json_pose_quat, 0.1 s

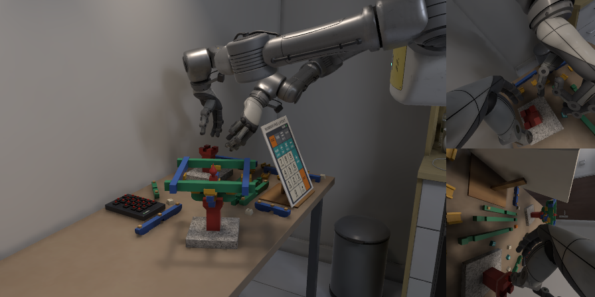R 583 -96 915, 70 7 -71, -27 94 -18, 43, tips 14 21 134, 26 80 136, 7 81 135, -11 43 71. L 659 -117 936, 3 30 -95, 17 94 30, 66, tips 12 -9 134, 26 -92 135, 7 -92 135, -11 -43 71. Base. Camera 266 1170 1288, 25 -92 -29, -97 -26 0
{"right": {"position": [0.583, -0.096, 0.915], "rotation": [0.382, -0.163, 0.909, -0.032], "gripper": 0.043, "thumb": [0.014, 0.021, 0.134], "index": [0.026, 0.080, 0.136], "middle": [0.007, 0.081, 0.135], "ring": [-0.011, 0.043, 0.071]}, "left": {"position": [0.659, -0.117, 0.936], "rotation": [0.001, 0.085, 0.985, 0.151], "gripper": 0.066, "thumb": [0.012, -0.009, 0.134], "index": [0.026, -0.092, 0.135], "middle": [0.007, -0.092, 0.135], "ring": [-0.011, -0.043, 0.071]}, "base": [0.000, 0.000, 0.000]}

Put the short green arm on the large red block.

{"right": {"gripper": 0.041, "thumb": [0.014, 0.022, 0.134], "index": [0.026, 0.077, 0.136], "middle": [0.007, 0.079, 0.135]}, "left": {"position": [0.660, -0.111, 0.949], "rotation": [-0.003, 0.072, 0.986, 0.148], "gripper": 0.067, "thumb": [0.012, -0.010, 0.134], "index": [0.025, -0.092, 0.135]}}
